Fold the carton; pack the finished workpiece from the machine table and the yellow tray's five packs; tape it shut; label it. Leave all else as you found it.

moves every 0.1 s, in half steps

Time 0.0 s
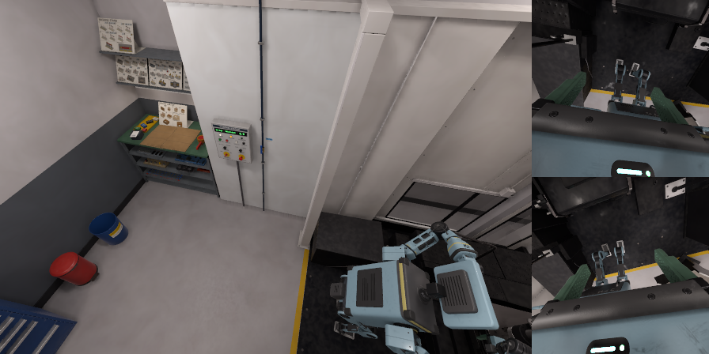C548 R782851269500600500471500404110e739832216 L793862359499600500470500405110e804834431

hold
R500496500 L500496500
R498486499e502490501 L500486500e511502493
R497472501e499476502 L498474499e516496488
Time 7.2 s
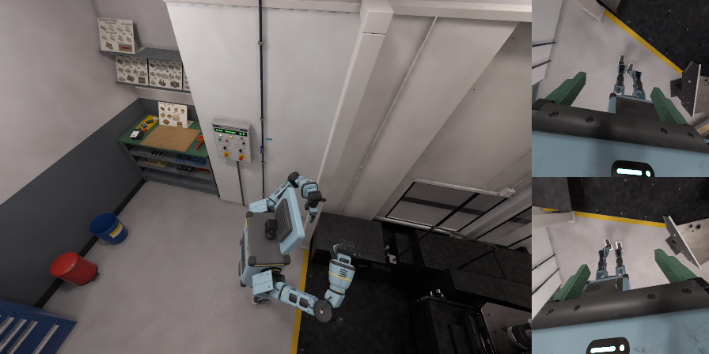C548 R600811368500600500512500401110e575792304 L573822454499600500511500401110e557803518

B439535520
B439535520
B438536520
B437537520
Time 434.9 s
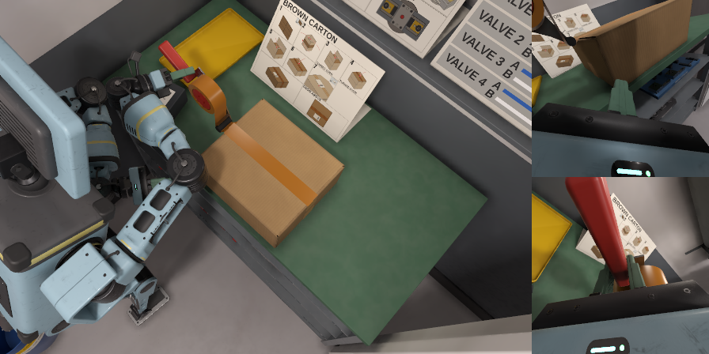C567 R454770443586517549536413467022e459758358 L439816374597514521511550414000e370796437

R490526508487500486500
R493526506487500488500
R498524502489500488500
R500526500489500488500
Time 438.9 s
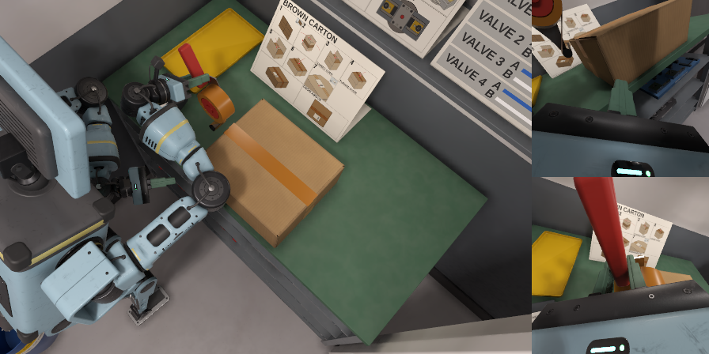C567 R466759432576531557564450442023e473761345 L439816374597514521511550414000e370796437

R522422479513500512500e514466481
R525418476515500513500e517468476
R524424476513500514500e516474478
R513450485508500507500e509482486
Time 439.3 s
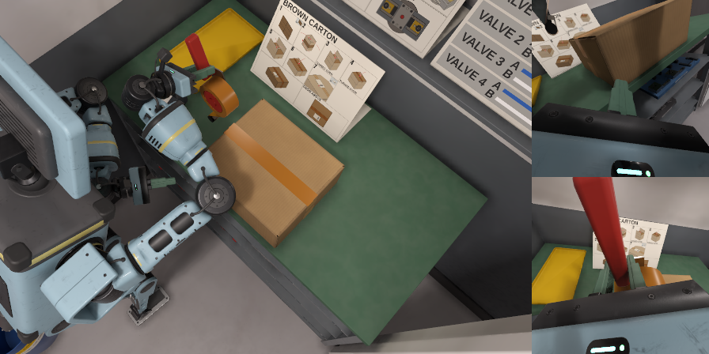C567 R471743427573533560568462437023e476755341 L439816374597514521511550414000e370796437

R505482495
hold
hold
R530492469491500496500 L506492489500500498540
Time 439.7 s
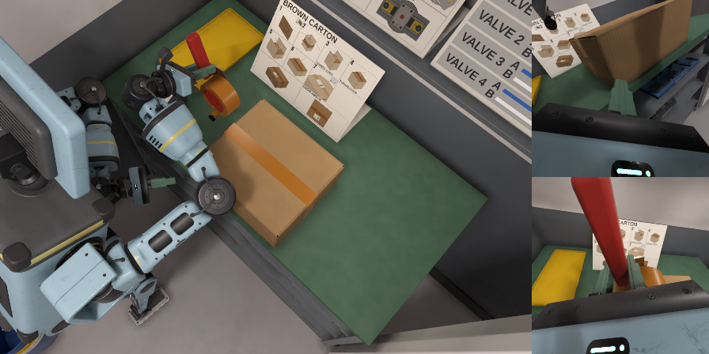C567 R471742427573532560568463437022e477754340 L439816374597514521511550414000e369796437

R562484435484498491500 L514486479
R579480419479498488500e548484420 L518484471
R579482421479500488500e542482419 L521484473
R574484427477498489500 L519484475498500500500
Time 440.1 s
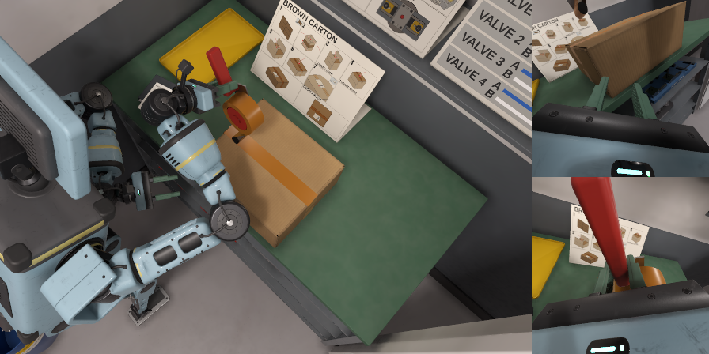C567 R488739410575536555565448445022e486752325 L444813368597514521512549414040e374797433

R574486427475498487500 L519484475
R576490424470498486500 L522484477500498500500e525496476
R575494422470496486500 L524480476e528490478
R571498423469496488500 L522478481502500502500
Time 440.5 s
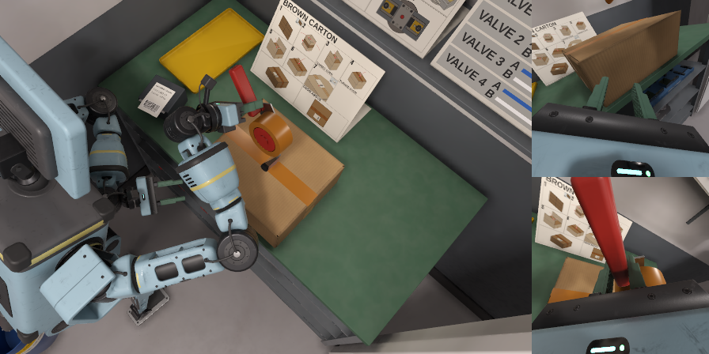C567 R503737396577539550561433458022e492750308 L448809363597514521512549414040e379796427

R570502425467496489500 L523478485
R566504428464494487500 L524476489503500503500
R562508429465494489500e505498429 L525476493503500503500
R558510428465492489500e501496430 L523474495505500503500
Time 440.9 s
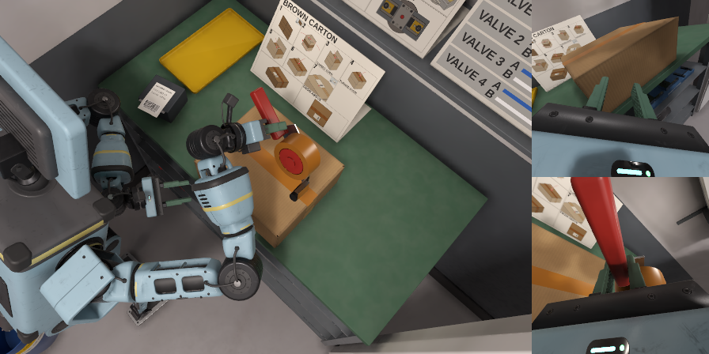C567 R519739378578546542557420482022e494750292 L454804361596516522511551415040e383793425

R554512429463492490500e499496437 L523472501505500503500
R551516432463492492500e497500439 L522470506505500503500
R547518433463492492500 L520472508503500503500
R543520433464490494500 L519472510503500505500
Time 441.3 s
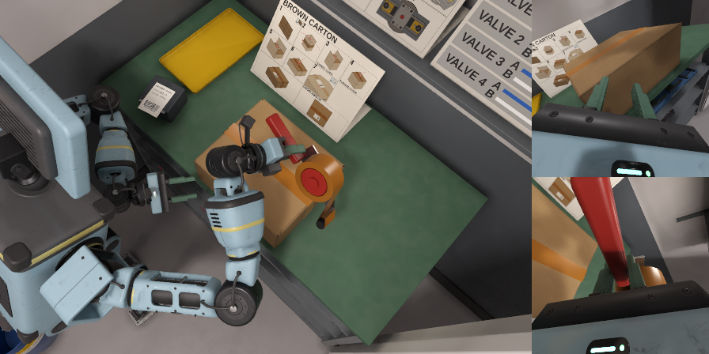C567 R530743364578552535552415508022e493751278 L458798362596518522509554416040e385789424

R537522435464488494500 L518472515505500505500
R533524436466488495500 L516472519505500503500e501470512
R529526436464488495500 L516472519503500503500
R525526437464488495500 L515472521503500503500
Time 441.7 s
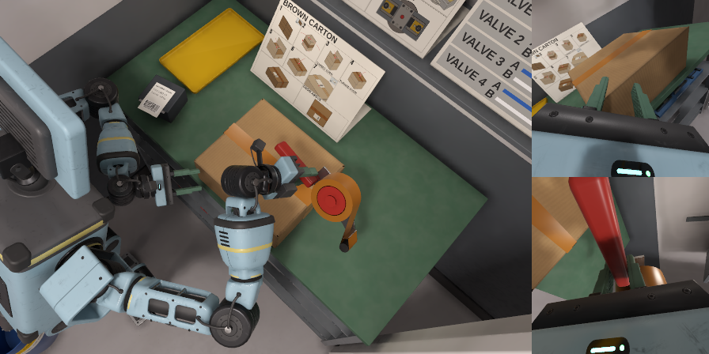C567 R537749350576558528549420534022e491752267 L462792366595520523507557418040e386783426

R521530438465486497500 L513472522505502503500
R515530439465484499500 L513472524
R514532440465484499500 L513474524502500502500
R508534441467484501500 L511474524503500503500
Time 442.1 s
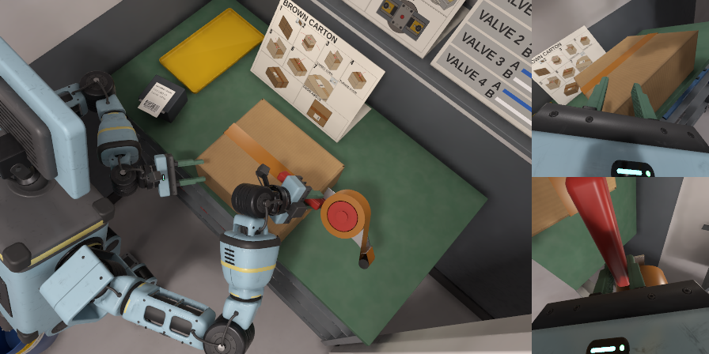C567 R541756337573565522543432559022e488754258 L465786371595521523506559420040e384779430

R503536440467484501500 L510474527503500503500
R497538441469482501500 L510476527e493474516
R494540442470480502500 L510474527502500502500
R490540443470480504500 L510474527502500502500
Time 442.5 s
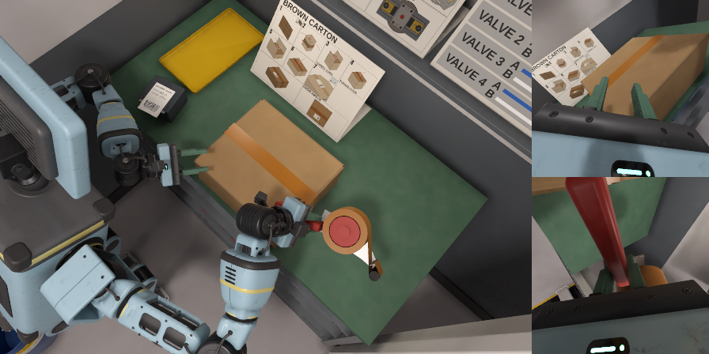C567 R540765324568572517535449579022e484757248 L467780376595523523504561421040e383774433

R486540446471480506500 L510474527502500502500
R480542447473478506500 L508476527
R476544448475476506500 L508474529502498502500
R471544449477474505500 L508476527
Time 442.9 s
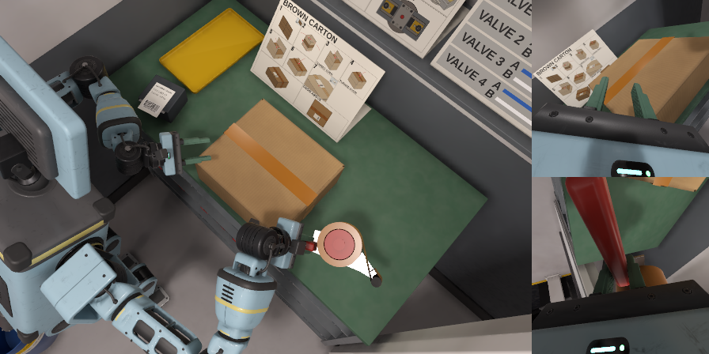C567 R536774314561578513524465591022e478759239 L469776381594523524504562422040e380770436

R467544452477474507500 L508476527502500502500
R463546453477474507500 L508474529
R460546456479472509500 L508474529500500502500
R456546456481470508500 L508476527500498502500
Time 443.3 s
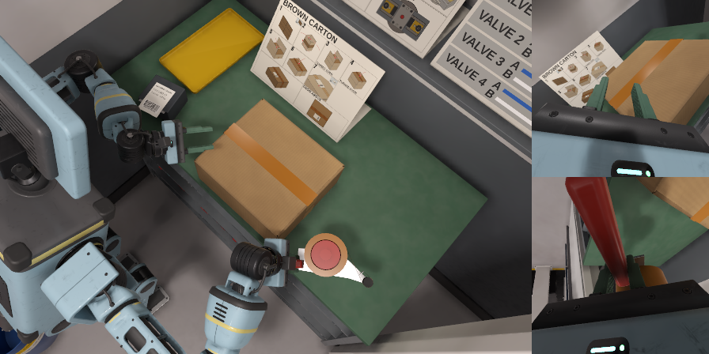C567 R529785304553584512505483598022e470760230 L471770387594524524504563422040e378767439

R459544460483472508500e457510460 L507476525e492478508
R474526475491484504500 L505484515
R490506492
R498498500
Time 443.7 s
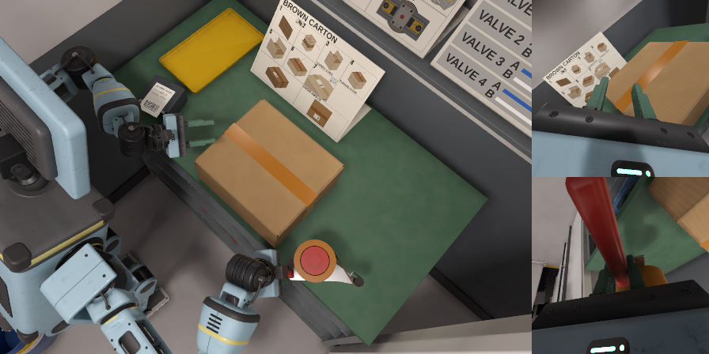C567 R523791298547588512493490599022e464762224 L473767391594525525504563422040e377764440

hold
hold
R500496500502500498500
L498500498
hold
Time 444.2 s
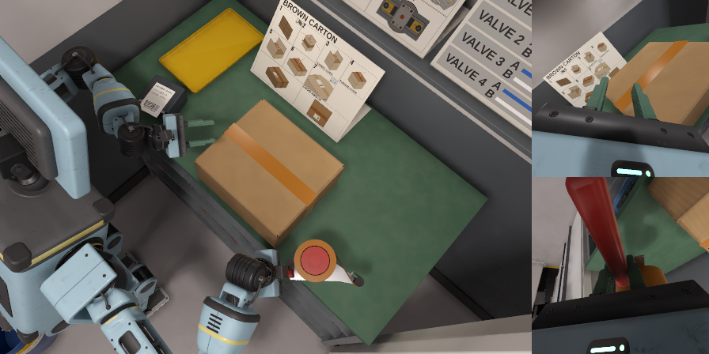C567 R523791298547588512493490599022e464762224 L472767391594525525504563422040e377764440

L498500498
R500496500502500498500
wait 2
B500498501
B500493505
